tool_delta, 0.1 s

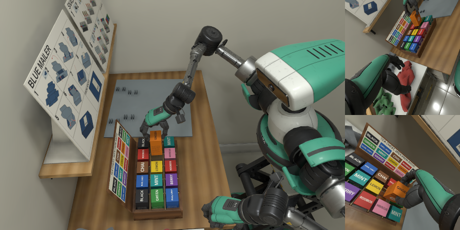R -71 828 782, -1 100 1, -100 -1 -5, 39, tips 15 21 124, 23 75 125, 6 75 125, -10 42 56, -22 42 51. L 137 783 410, 0 100 0, 85 0 -53, 60, tips 15 -9 125, 24 -84 126, 6 -84 125, -10 -40 66, -21 -39 59. Base. Camera 1026, -1 68 74, 100 1 0

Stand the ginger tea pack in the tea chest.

R507502506499501500485t501510498i499494499m500495499r500499501l500500500 L501500499500500500501t500500500i500500500m500501500r500500499l500500500 B500500500
